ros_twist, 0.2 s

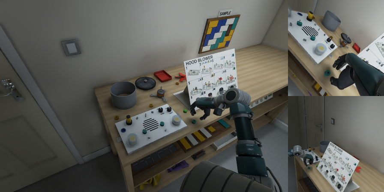R 247 -623 939, 5 -1 -100, 100 -8 5, 30, tips 15 25 124, 24 70 125, 7 70 125, -10 41 66, -21 39 59. Base. Head -46 40. Camera 109 -68 1493, 53 -55 -64, -72 -69 0

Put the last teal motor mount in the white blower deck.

twist: {linear: {x: 0.009, y: 0.010, z: -0.049}, angular: {x: 0.00, y: 0.00, z: 0.00}}
gripper: {position: 0.031}
thumb: {thumb_x: 0.000, thumb_y: 0.000, thumb_z: 0.000}
index: {index_x: 0.000, index_y: 0.000, index_z: 0.000}
middle: {middle_x: 0.000, middle_y: 0.000, middle_z: 0.000}
ring: {ring_x: 0.000, ring_y: 0.000, ring_z: 0.000}
little: {little_x: 0.000, little_y: 0.000, little_z: 0.000}
cmd_vel: {linear: {x: 0.000, y: 0.000}, angular: {z: 0.00}}
head: {pan: 0.00, tilt: 0.00}
